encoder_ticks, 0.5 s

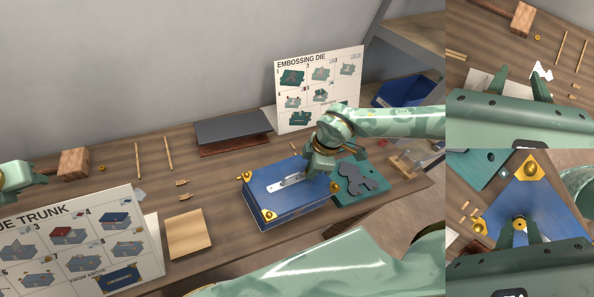R joints 61 76 -91 112 -132 76 140, 333 -394 955, 0 -1 -100, -87 50 0, 24. L joints 103 62 -123 118 -146 66 59, 475 312 1072, 49 5 -87, 10 -99 0, 44. Torso joints 471. Base. Camera 100 -26 1502, 59 -21 -78, -34 -94 0
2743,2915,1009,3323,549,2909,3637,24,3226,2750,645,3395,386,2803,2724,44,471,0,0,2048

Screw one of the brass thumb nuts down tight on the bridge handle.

2766,2915,983,3324,555,2904,3815,39,3228,2751,645,3396,387,2805,2722,44,470,0,0,2048
